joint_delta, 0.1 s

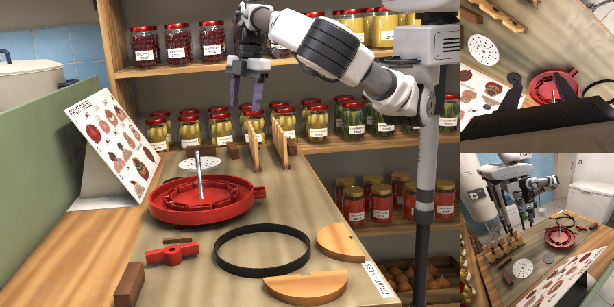R joints -49 114 65 118 66 96 57, 617 -118 230, 15 -1 -99, -72 69 -12, 63. Torso joints 620. Base. Camera 669 1052 432, 0 -96 -27, -100 2 -8

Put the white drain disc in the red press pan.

R545484533501569475283500 B500500500
